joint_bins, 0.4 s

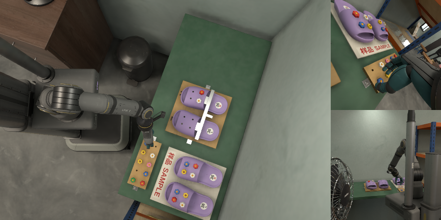R joints 18 28 13 116 -62 50 132, 445 -144 82, 5 0 -100, 0 -100 0, 35, tips 13 15 104, 17 63 105, 3 63 105. Torso joints 538. Base. Camera 510 -187 1236, 0 15 -99, 100 0 0

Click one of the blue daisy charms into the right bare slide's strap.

131 139 122 127 135 129 137 111 128 128 128 128 128 128 128 128 128 128 128 128 128
